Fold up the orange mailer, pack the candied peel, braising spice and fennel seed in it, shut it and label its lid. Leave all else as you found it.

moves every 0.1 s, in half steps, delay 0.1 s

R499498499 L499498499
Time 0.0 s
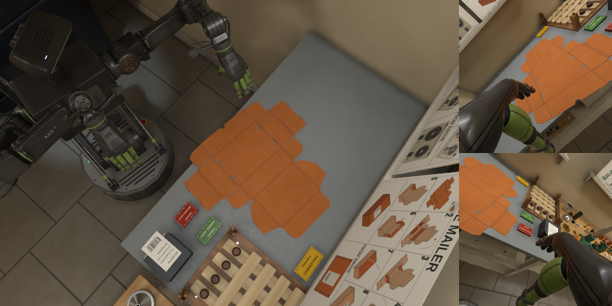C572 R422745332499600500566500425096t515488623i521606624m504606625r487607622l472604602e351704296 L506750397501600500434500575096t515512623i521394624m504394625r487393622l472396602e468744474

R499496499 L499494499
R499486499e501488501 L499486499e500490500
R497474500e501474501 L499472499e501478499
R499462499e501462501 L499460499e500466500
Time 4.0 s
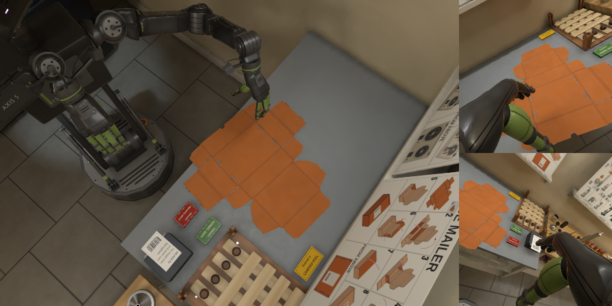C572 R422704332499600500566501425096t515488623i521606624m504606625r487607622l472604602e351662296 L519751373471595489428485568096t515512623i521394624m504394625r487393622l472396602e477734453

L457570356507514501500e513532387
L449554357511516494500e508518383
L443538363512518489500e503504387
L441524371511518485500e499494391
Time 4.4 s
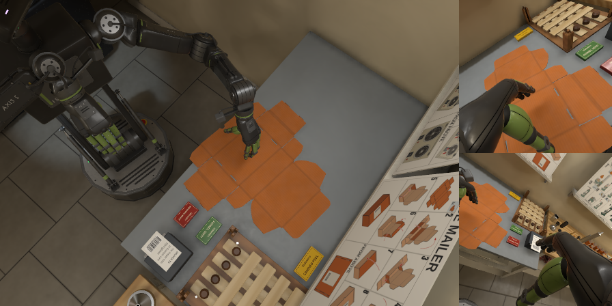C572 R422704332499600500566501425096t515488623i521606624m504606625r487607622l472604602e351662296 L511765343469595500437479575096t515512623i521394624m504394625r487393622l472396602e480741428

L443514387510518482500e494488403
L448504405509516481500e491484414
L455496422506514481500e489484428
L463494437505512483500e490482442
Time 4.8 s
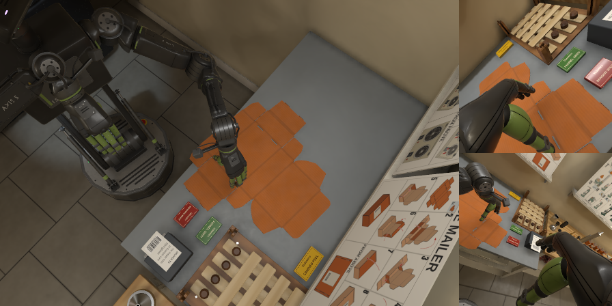C572 R422704332499600500566501425096t515488623i521606624m504606625r487607622l472604602e351662297 L500769319481598511444480581096t515512623i521394624m504394625r487393622l472396602e479739407

L472492456505508486500e492482458
L483494474502506491500
L491496489
hold
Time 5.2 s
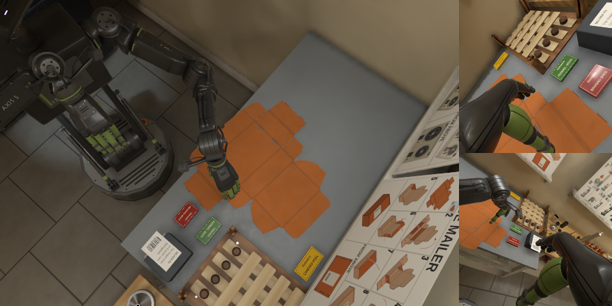C572 R422704332499600500566501425096t515488623i521606624m504606625r487607622l472604602e351662297 L496768311490598515448482583096t515512623i521394624m504394625r487393622l472396602e477735398

hold
hold
hold
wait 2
L496494502
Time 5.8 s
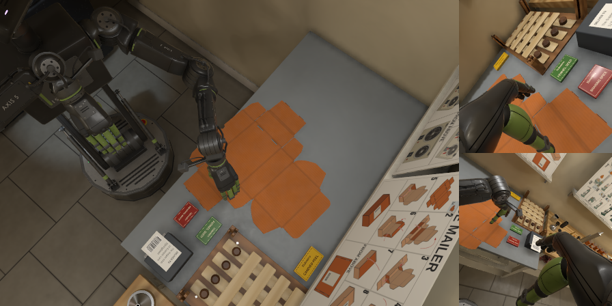C572 R422704332499600500566501425096t515488623i521606624m504606625r487607622l472604602e351662297 L496768311490598515448482583096t515512623i521394624m504394625r487393622l472396602e477736397

hold
hold
hold
B500501500
B501507502
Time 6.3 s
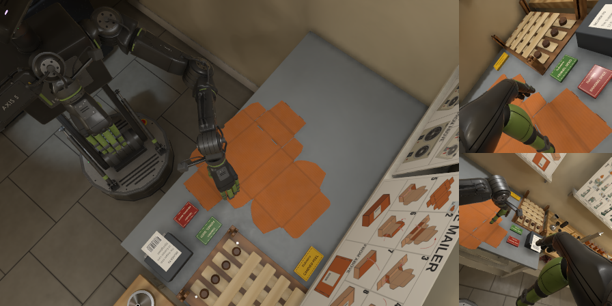C572 R422704332499600500566501425096t515488623i521606624m504606625r487607622l472604602e351662297 L495767311490598515448482583096t515512623i521394624m504394625r487393622l472396602e477736398

B503516505
B506526509
R509498508 B508536512
B509545514
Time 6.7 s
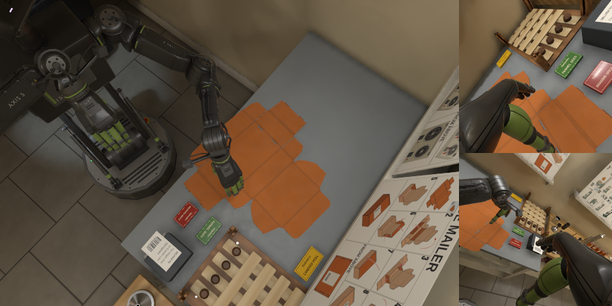C572 R429704336500600500567500426096t515488623i521606624m504606625r487607622l472604602e363662302 L503767317491598515446483582096t515512623i521394624m504394625r487393622l472396602e486735405

B510551516
B511556518
B512559519
B512561519
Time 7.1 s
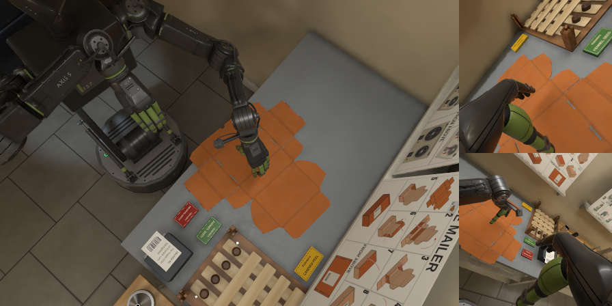C572 R450704350499600500570501429096t515488623i521606624m504606625r487607622l472604602e381662311 L524767334489598514443482580096t515512623i521394624m504394625r487393622l472396602e501736419

B512560519
B512559519
B511554517
B510549515
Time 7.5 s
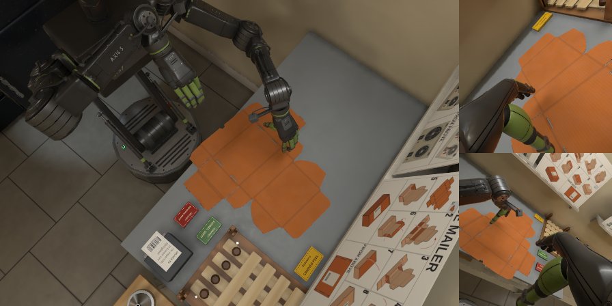C572 R475704369499600500574501433096t515488623i521606624m504606625r487607622l472604602e409662325 L551768357489598513438482577096t515512623i521394624m504394625r487393622l472396602e522735440

B508542513
B507534511
B505524508
B503513505
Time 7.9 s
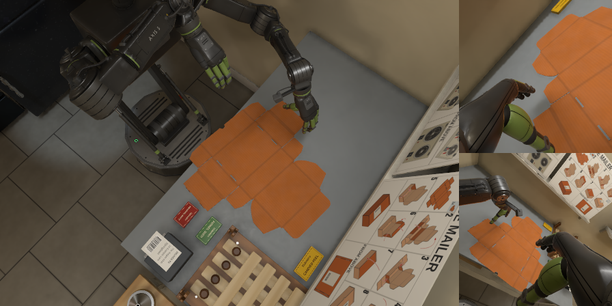C572 R493704383499600500577501436096t515488623i521606624m504606625r487607622l472604602e427662336 L569767374488598513435482574096t515512623i521394624m504394625r487393622l472396602e537735456

hold
hold
hold
hold
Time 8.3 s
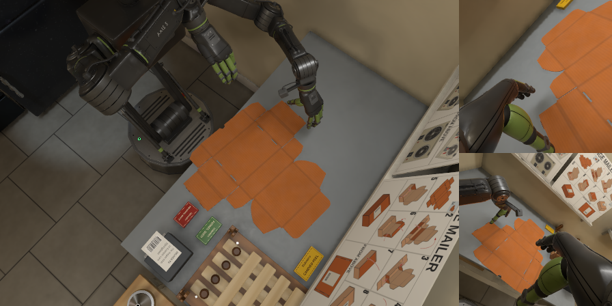C572 R495704385499600500577501437096t515488623i521606624m504606625r487607622l472604602e431662338 L571767377488598513435482574096t515512623i521394624m504394625r487393622l472396602e539735459

hold
hold
hold
hold
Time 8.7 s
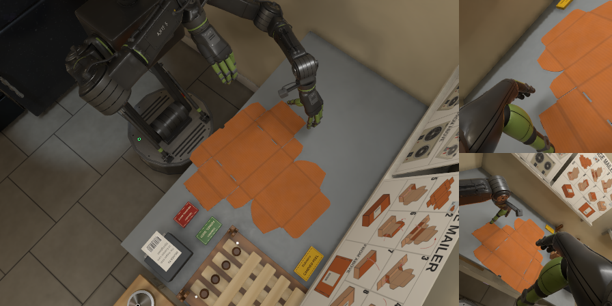C572 R496704386499600500577501437096t515488623i521606624m504606625r487607622l472604602e432662339 L572767377488598513435482574096t515512623i521394624m504394625r487393622l472396602e539735459

hold
hold
R501498499
R505500494503498500500
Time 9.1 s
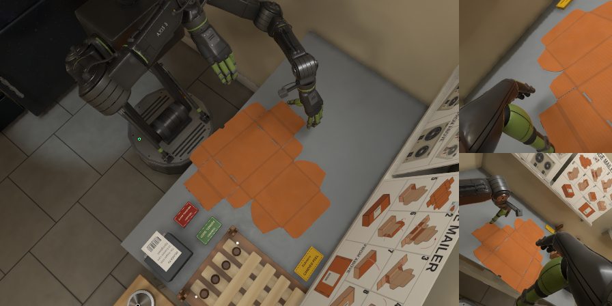C572 R496704385499600500577501437096t515488623i521606624m504606625r487607622l472604602e431662339 L571767377488598513435482574096t515512623i521394624m504394625r487393622l472396602e539736459

R512504487507496498500e506528478
R517506478508494497500e510544468
R522510469508494497500e510552466
R526514459511494497500e508562461
